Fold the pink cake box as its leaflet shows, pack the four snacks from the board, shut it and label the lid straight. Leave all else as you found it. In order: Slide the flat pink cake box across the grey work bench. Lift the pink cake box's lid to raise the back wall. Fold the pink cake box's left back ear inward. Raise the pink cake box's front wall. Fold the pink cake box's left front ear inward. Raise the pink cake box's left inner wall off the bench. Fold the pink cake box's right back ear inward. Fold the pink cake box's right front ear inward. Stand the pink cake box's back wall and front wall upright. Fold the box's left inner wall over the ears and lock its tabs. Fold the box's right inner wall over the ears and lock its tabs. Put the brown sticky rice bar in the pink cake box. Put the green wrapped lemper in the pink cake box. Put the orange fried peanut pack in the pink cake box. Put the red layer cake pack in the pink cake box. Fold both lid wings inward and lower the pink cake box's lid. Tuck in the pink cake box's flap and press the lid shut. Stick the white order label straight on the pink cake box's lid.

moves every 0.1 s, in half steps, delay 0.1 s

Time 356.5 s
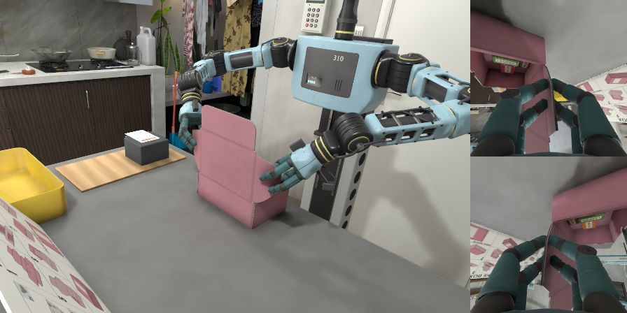C524 R482590472516569429596505527000t518493630i519506630m481508631r481494631e488547586 L532590421430569517472495404000t519507630i519494630m481493630r481506630e644538425

R526498501500542480500 L503500528520456500500e509484500
R527500499499542479500 L500500529520456500500e504490500
R529500498499542479500 L500500529519458502500
R529498498498542481500 L498498528519458502500
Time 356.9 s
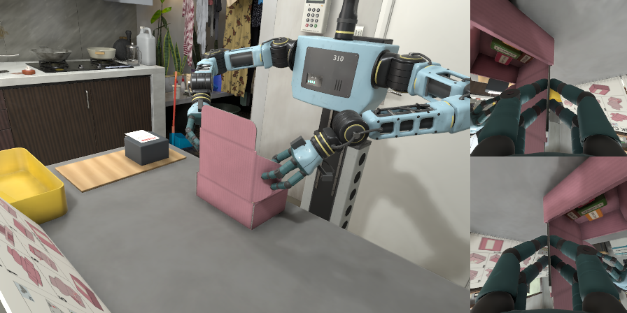C524 R485590473505569427600494501000t518494630i519507630m481508631r481495631e488545589 L532590425428569506498506400000t519507630i519493630m481493631r481506630e647535425

R529498496495542482500 L495500529520458505500
R526498492491544482500 L492500527519456507500
R525500490489544482500 L490500526517456510500t499487493m501524485r501479487
R526500488488542483500t500513494i500477487m500474484r500523486 L487500527516458512500
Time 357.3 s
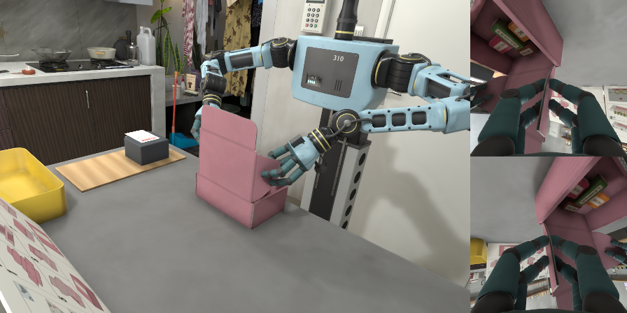C524 R489590472493567426596483476000t518494629i519507630m481508631r481495630e489547589 L532590429426567495523517404000t519506629i519493630m481492631r481505630e647536425

R526500488487540485500e506528483 L487500527514460513500
R527502490485538491500 L490502526510462516500
R526510501479526503500 L500510524498474523500
R525516512472512518500t500512494i500475485m500474484 L510516525484488530500t500488495i501523486m501525485r501480489
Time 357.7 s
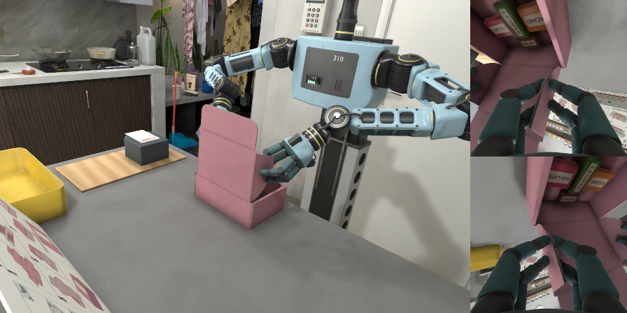C524 R492591470480562424586474456000t518495629i519508631m481509631r481495630e490552587 L530591432424562481543526414000t518506629i519492631m481492631r481505629e645541425

R526522519467502529500 L519522525471498533500
R526526521465498532500 L520526523466502535500
R522528519464498534500 L519530520466502535500i501524486m501526484
R521530516466498535500 L518532519466502535500
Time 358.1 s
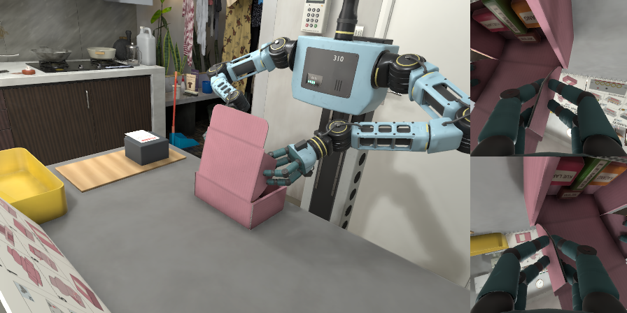C524 R496594473469543415588479458000t518495629i519508631m481509632r481496630e494560592 L533594435415543471541521411000t518506629i519492631m481492631r481505629e649550428

R519532516466496535500t500511495 L516534518466502535500e515558529
R517534515468496536500 L515536516466502535500e507554528
R514532513471496533500 L513534515469504529500t500489495m501526484r501481490
R513528510477498527500 L509528513473504525500
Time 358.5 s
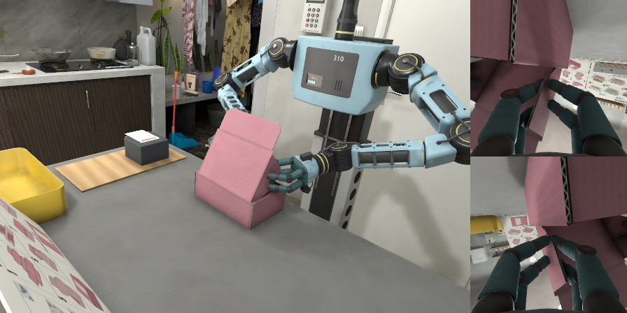C524 R498599475464519409592489462000t518495629i519508631m481509632r481496630e502570598 L535599438408519465537511408000t518506629i519492631m481492631r481505629e653559433

R508518506485498517500 L507518510483502517500
R505510503491498509500 Li501524485m501527483r501481490
Ri500474484m500473482r500522487 L501506503496500503500
Li501525485m501526484r501481490
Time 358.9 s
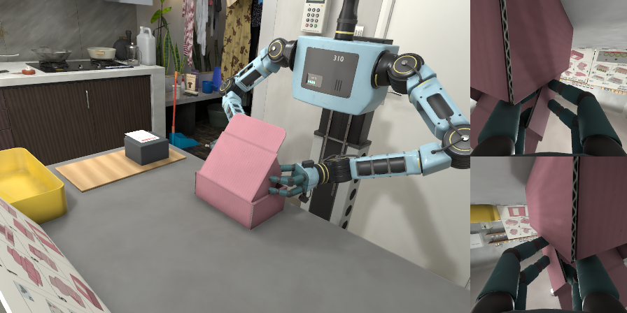C524 R499601476464508407593495463000t518495629i519508631m481509632r481496630e508575600 L536601439407507465535506407000t518506629i519492631m481492631r481505629e653564435

hold
Rt500508497i500480489m500479488r500517491 Lt500487493i501528481m501530479r501478486
R503498499t500503499i500493497m500492497r500506498 Lt500484491i501532477m501534475r501473483
Rt500499500i500501500m500501500r500499500 Lt500483491i501533476m501535474r501473482
Rt500497500i500503500m500503500r500497500 Lm501535473r501473482
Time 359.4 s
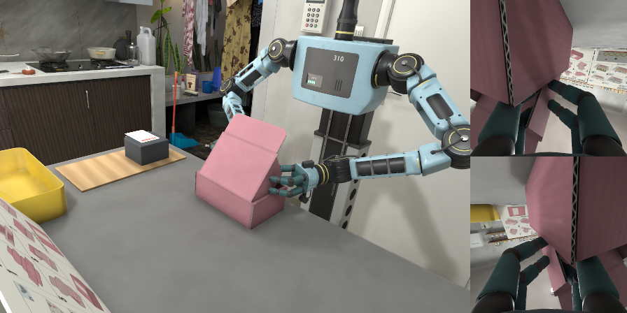C524 R499601476464507407593495464000t518494629i519509631m481509632r481495630e508576600 L536601439407507465536505407000t518505629i519492631m481492631r481505629e653564436

Rt500495500i500504500m500505500r500495500 Li501533475m501535473r501473482
Rt500481501i500517499m500517499r500480500
Rt500469501i500526499m500525499r500466499
Rt500467499i500522499m500521499r500467498 Li501533475m501535474r501474483
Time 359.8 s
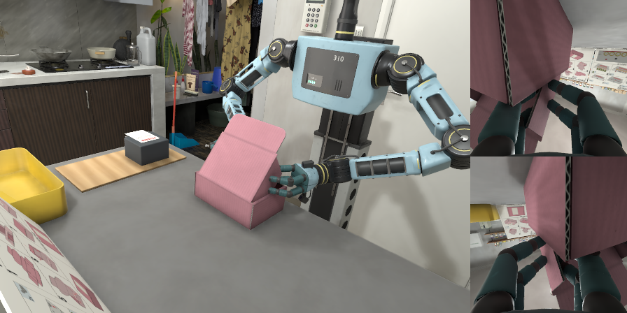C524 R500601476464507407593495464012t518487630i519515632m481516632r481488631e508576600 L536601439407507465536505407000t518505629i519493631m481492631r481504629e653564436

Rt500485500i500513499r500484499
Rt500499500r500498500
Rt500505501
hold
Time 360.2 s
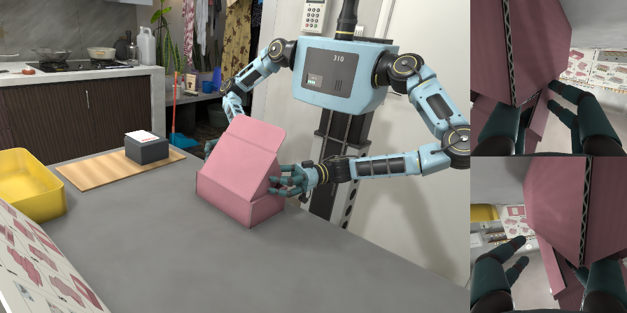C524 R499601476464507407593495464059t518460630i519536631m481536631r481461630e508576600 L536601439407507465535505407000t518505629i519493631m481492631r481504629e653565436

hold
R500496500 L502504501t500484492i501533475m501535473r501475484
R500494500 L502510501
R506490505 L502514501
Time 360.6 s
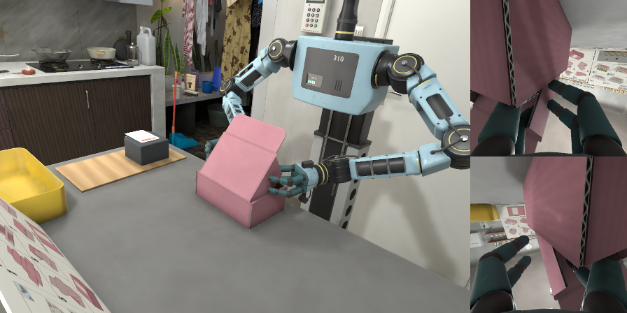C524 R499601476464507407593495464057t518464631i519536631m481537631r481463631e508576600 L536601439407507465535505407000t518505629i519493631m481492631r481504629e653565436

R517490517 L501514498
R541494544 L501512498
R563498565502500501500
R563496569509494500500 Li501533475r501476485
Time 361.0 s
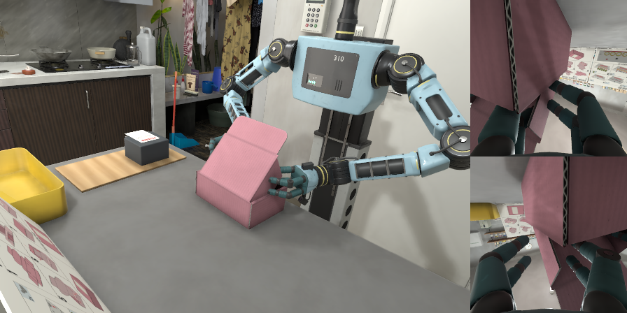C524 R503600480464507407593495464057t518464631i519536631m481537631r481463631e508575602 L536602439406506465535505407000t518506629i519493630m481492631r481504629e652565436

R546486557519486498500
R516472541536474493500
R498460528551464491500e434372524
R488454521557460491500e434360513 Lm501536472r501476485
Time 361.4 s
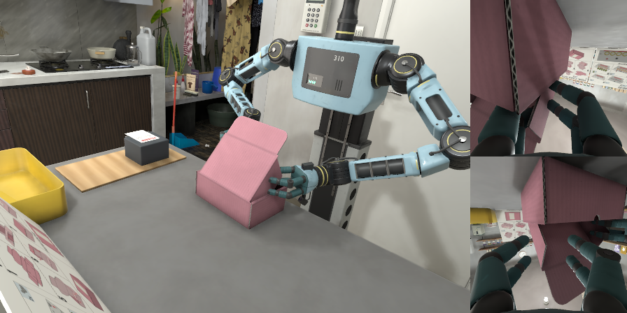C524 R510598490473522406596498472057t518464631i519536631m481537631r481463631e506566611 L536602439406506465535505407000t518506629i519493630m481492631r481504629e652565436

R486456520554462492500e451374506
R488460521551466491500e467394504 L501508498
R486452516549466494500e475416493 Lm501536472r501476486
R488438507552464502500e475440477
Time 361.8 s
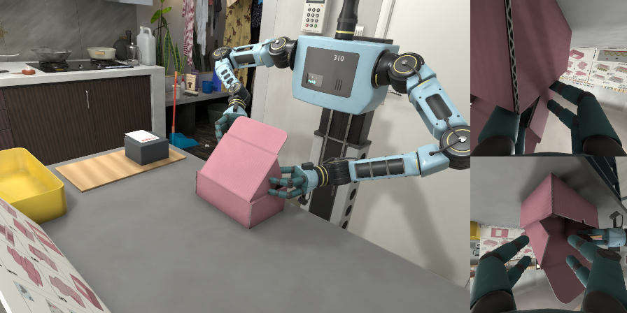C524 R508592493494552415600499492057t518464631i519536631m481537631r481463631e497545612 L536602439406506465535505407000t518506629i519493630m481492631r481504629e652565436

R491424500556460513500e469456457
R496404489559456530500
R495384482561454544500
R492372479560454555500
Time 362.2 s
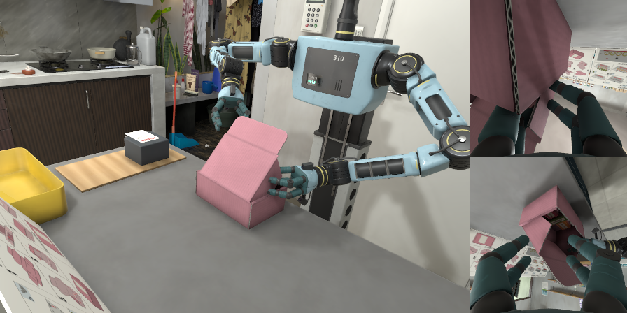C524 R506579494504576436598508516057t518464631i519536631m481537631r481463631e492536606 L536602439407506465535504407000t518506629i519493630m481492631r481504629e652565436

R497372472557456558500
R516394448549460552500 Li501533474m501536471r501477487
R540424419541464544500e502430320
R562458396531470532500e522442320
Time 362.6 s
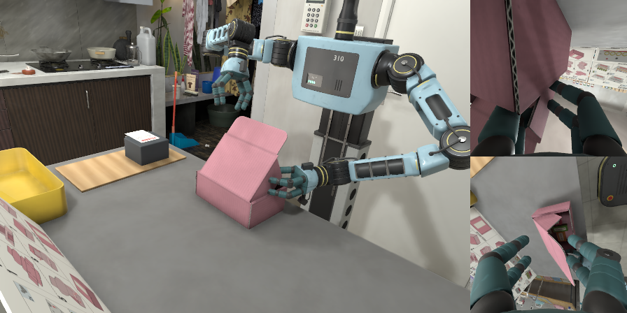C524 R506560488490592462585528545057t518464631i519536631m481537631r481463631e485527583 L536603439407506465535504407000t518506629i519493630m481492631r481504629e652565436

R572480388524474524500e540454333
R575490387518478517500e556464347
R575494387516480514500
R569510386513484510500
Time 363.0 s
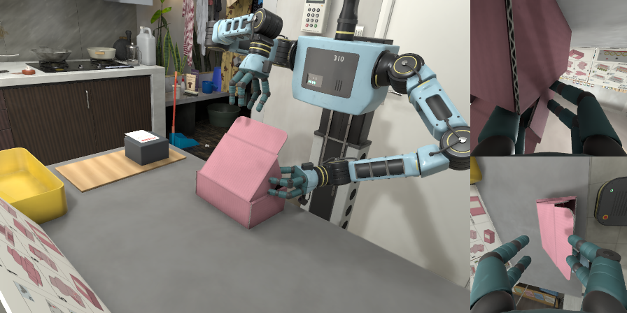C524 R518556469482595475572530562057t518464631i519536631m481537631r481463631e491518553 L536603439407506465535504407000t518506629i519493630m481492631r481504629e652566436

R561526387511488505500
R547540400507492499500
R532544422504496495500
R517532455 L500508500
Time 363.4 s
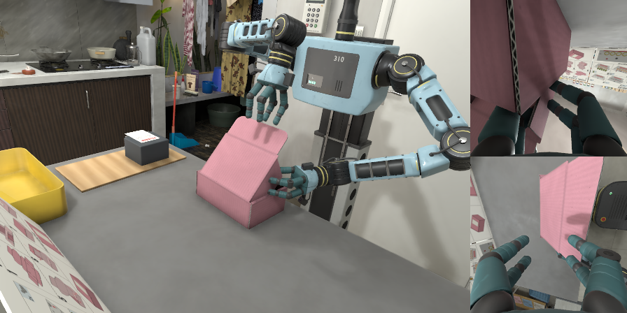C524 R528560451481596481567527570057t518464631i519536631m481537631r481463631e505517532 L536603439407506465535505407000t518506629i519493630m481492631r481504629e652566436

R505516480
Lt500484492i501534473m501536470r501478488
hold
hold
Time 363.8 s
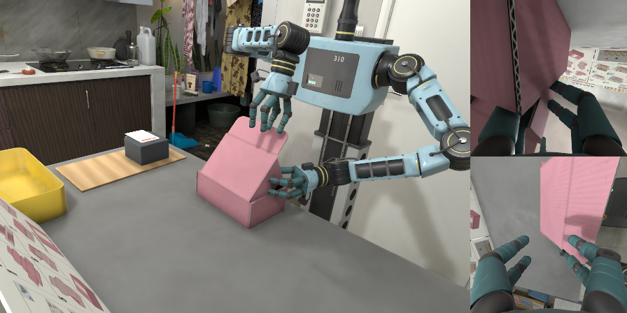C524 R529563447482597481567526570057t518464631i519536631m481537631r481463631e509519527 L536603439407506465535504407000t518506629i519493630m481492631r481505629e652566436

hold
hold
hold
R497500501
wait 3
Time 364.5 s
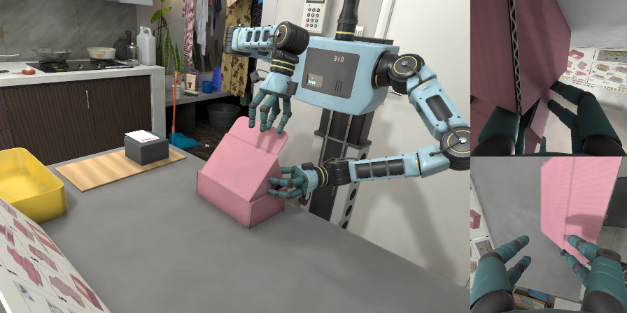C524 R529563447482597481567526570057t518464631i519536631m481537631r481463631e509519527 L536603439407506465535505407000t518506629i519493630m481492631r481504629e652566436

R509514513500504500500
R520530523500510500500
R526548530499510502500
R525556527499508502500
R517564521498504504500
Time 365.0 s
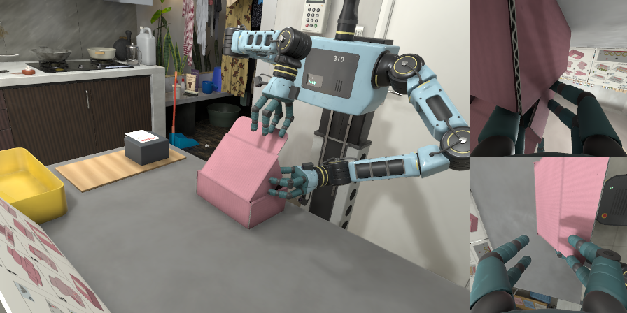C524 R531568449481596481570527567057t518464631i519536631m481536631r481463631e508521528 L536603439407506465535505407000t518506629i519493630m481492631r481504629e652566436

R508568511496502503500m500501500e496522500 Lt501484492m500537470r500479489
R497570501496500505500i500502501
R491562496496500505500
R496530498i500502501m500502501
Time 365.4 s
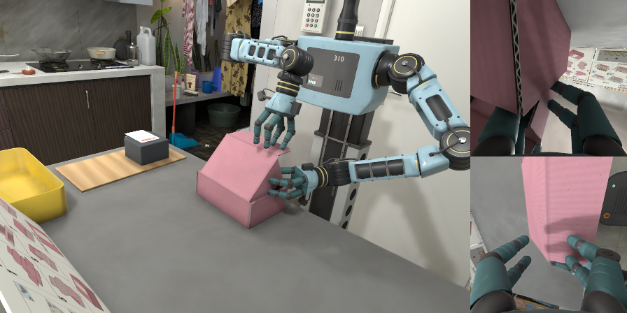C524 R534578452479596480570529565056t518464631i519535630m481535630r481463631e507525528 L536603439406506465535505407000t518507630i519493630m481492631r481505629e652566436

R504498506500500500500m500502501
R507484508m500502501
R504488506i500502501
hold
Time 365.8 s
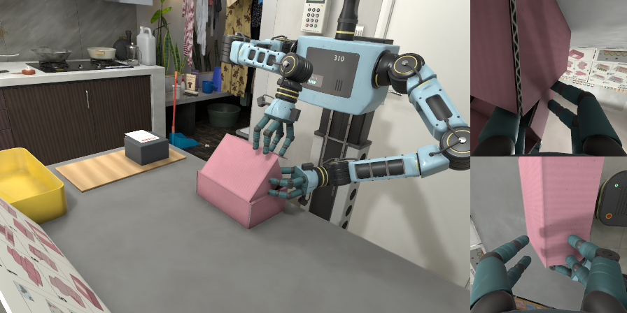C524 R534580452478596480570529565056t518464631i519536631m481536631r481463631e506526528 L536603439407506465535505407000t518506630i519493630m481492631r481505629e652566436

hold
Ri500501500
Rm500501500 Lt500499500i500517489m500521486r500497498
Lt499500500i500494499m500494499r500507500
Lt500499499i500487503m500487503r500513504
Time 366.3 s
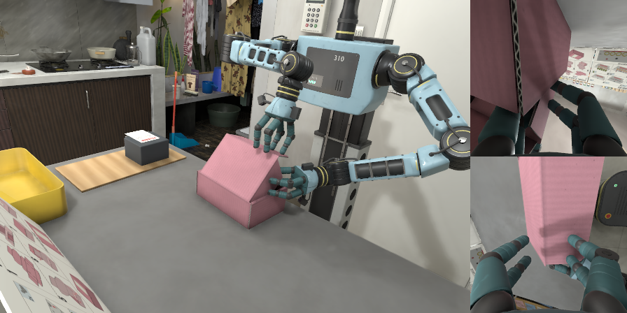C524 R534580452478596480570529565057t518464631i519537632m481537631r481463631e506525528 L536603439406506465535505407000t518508630i519493630m481492630r481506629e652566436

Lt501499500i500486504m500486504r500514504
Li500486503m500486503r500514504
Ri500499500m500499500 Li500486502m500486502r500514502
Lt501500500i500485502m500485502r500514502
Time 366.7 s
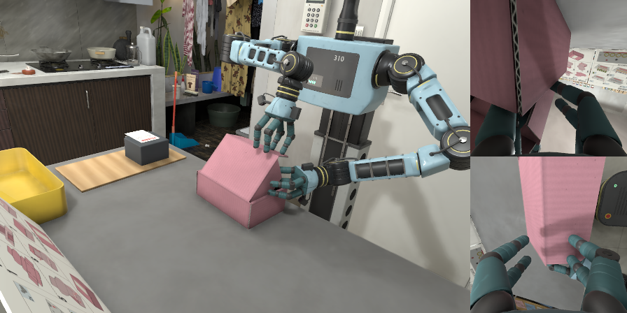C524 R534580452479596480570529565058t518464631i519537631m481537631r481463631e506525528 L536603439406507465535505406012t517507630i519478634m481477634r481520633e652565436

Li500485501m500485501r500515501
Li500485500m500485500r500515501
Ri500498499 Li500485499m500485499r500515500
Rm500498499 Li500485498m500485498r500515499
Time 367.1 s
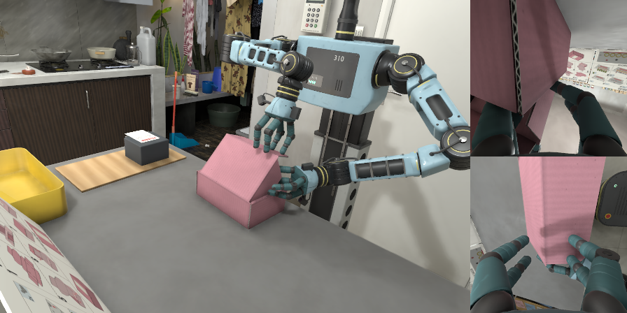C524 R534580452479596480570529565057t518464631i519537631m481537631r481463631e506525528 L536603439406507465535505406029t517506630i519461635m481460635r481537634e652565436

Li500485498m500485498r500515498
Li500485497m500485497r500515497
Ri500501500m500498500 Li500485496m500485496r500515497
L500504500500502500500i500486495m500486495r500514496
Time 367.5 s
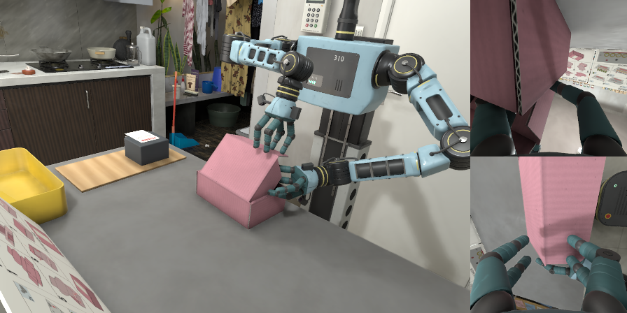C524 R534580452479596480570529565056t518464631i519535630m481537630r481463631e506525528 L536603439406507465535505406047t517506630i519444633m481442633r481554633e652565436

Ri500501501 L500504500500512500500i500487495m500486494r500514495
L501504498502526501500i500490497m500486494r500512496
Ri500501501 L501504498502542501500i500493498m500486493
L502504496502554501500i500494498m500489494r500506498
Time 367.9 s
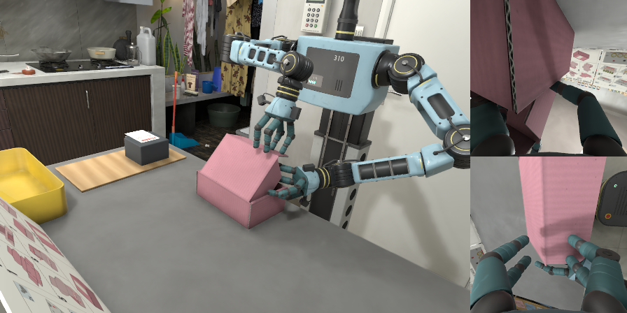C524 R534580452478596480570529565056t518464631i519536631m481536631r481463631e506525528 L536603439404506474526506404062t517507630i519429628m481426626r481570628e653564435

Rm500501500 L503506495500560500500i500494498m500490495r500506498
L503506493499562497500i500494498m500493496r500506498
L503506493500564496500i500494498m500494496r500506498
L503506493499564493500i500494497m500493495r500506497
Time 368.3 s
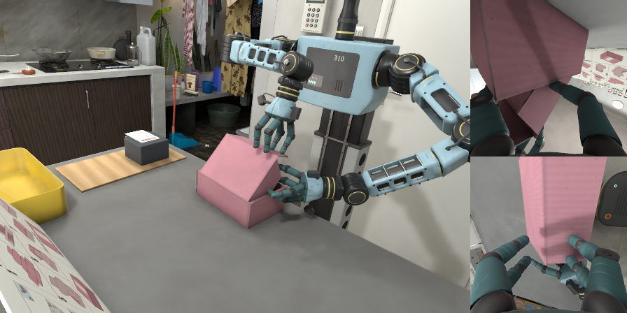C524 R534580452478596480570529565057t518464631i519536631m481536631r481463631e506525528 L536603439400505509492506401069t517507630i519422625m481415620r481577626e654557432

L501506494499564488500m500494495
L500504496495562482500r500503498e417444470
L498504495493560477500
R497504501 L497502496490558473500
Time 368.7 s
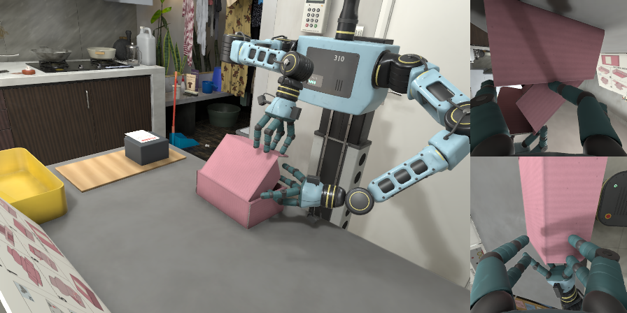C524 R534580452478596480570529565057t518464631i519537631m481536631r481463631e506525528 L537603439411511544457507410073t517507630i519418623m481409615r481582623e644548427

R497516501i500499500 L495502496490550473500e407450492
R497530501498500504500 L497502496491542476500
R493538497496500505500 L499502497492526483500
R490540493
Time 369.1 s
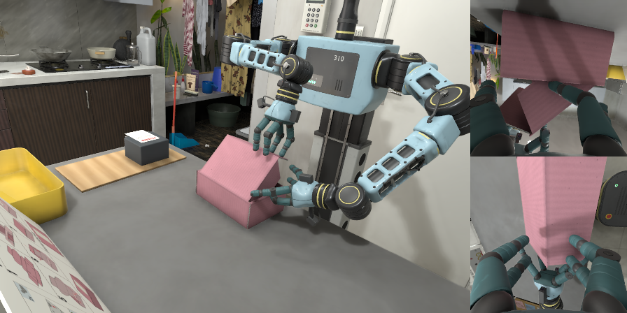C524 R534583452478595480570530565058t518464631i519538631m481536631r481463631e506526528 L536603439429525566434511425073t516507630i519417623m481409615r481582623e630539425

R487538490496498505500i500497499
R489538490496498505500i500496500m500498501
R490538493495500506500
R493536497493500506500i500495500
